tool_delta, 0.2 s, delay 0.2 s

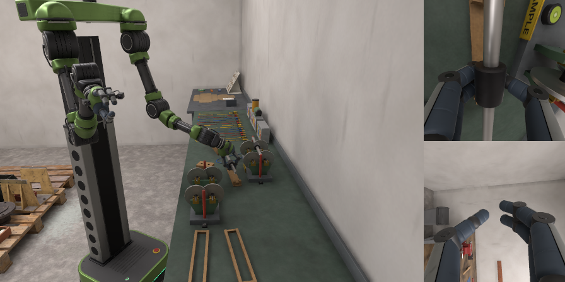R -295 191 806, 59 2 -81, 1 -100 -2, 15, tips 0 -16 146, 12 16 147, -12 15 147. L 103 677 1417, 36 93 3, 93 -36 10, 0, tips 0 4 141, 12 -8 144, -12 -6 144. Base. Camera 1600, -1 35 94, 100 2 0

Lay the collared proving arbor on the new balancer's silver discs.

R500500500500500500501t500500500i500500500m500500500 L500508477500500500505t500507504i500498501m500494502 B500500500
